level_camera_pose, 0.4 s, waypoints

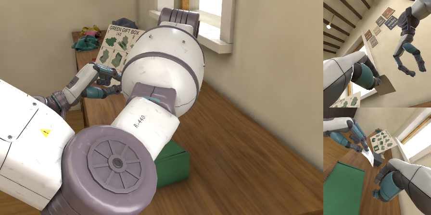R 24 342 889, 12 99 7, -16 -5 99, 20, tips 21 38 153, 30 78 155, 6 78 154. L -121 324 974, 84 28 47, -20 96 -20, 0, tips 22 -50 153, 25 -67 155, 8 -56 81. Base. Camera 535, 0 38 93, 100 1 0
R506585472512599507484495599020t500500500i500500500m500500500 L470581494584528547480596480000t500500500i500500500m500500500 B500500500

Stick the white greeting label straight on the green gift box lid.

R506586472512599507484495599020i500500499 L474582466584527546481596477000t502495499i501505498m500501501
